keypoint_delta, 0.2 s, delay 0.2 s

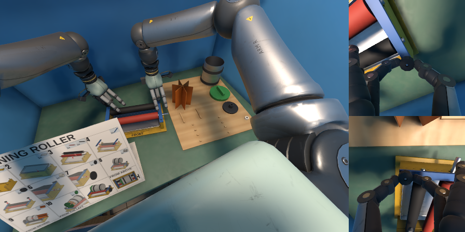R -94 493 490, 3 100 -3, 37 -4 -93, 22, tips 0 -23 145, 23 90 139, 0 17 146, -23 90 139. L -347 494 439, 6 100 -2, -94 6 34, 21, tips 0 21 144, 23 -89 140, 0 -18 146, -23 -90 139. Base. Head -27 54. Camera 1414, 0 81 59, 100 0 0

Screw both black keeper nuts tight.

R503500503519500482468501510t500513496i500494503m500483493r500496503 L504499505519500502465502483t500488495i500506503m500520492r500503501 B500500500
